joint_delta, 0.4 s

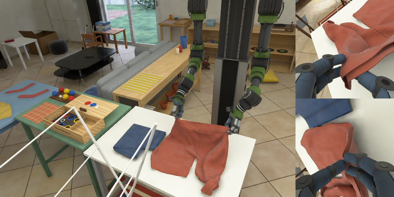R joints -10 -9 92 -34 -24 -135, 544 -168 952, 41 5 -91, -90 17 -40, 0, tips 0 -6 141, 12 7 144, -12 6 145. L joints 6 -7 90 -142 73 -162, 542 175 954, 76 -11 -64, -49 -75 -44, 0, tips 0 5 142, 12 -7 144, -12 -6 144. Torso joints 841. Base. Camera 1619 397 1852, -69 -50 -52, -54 84 -9

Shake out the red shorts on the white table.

R475446467418512588500t500519488i500483492m500483491 L499438477493461483500t500481489i500516491m500516492 B500500500
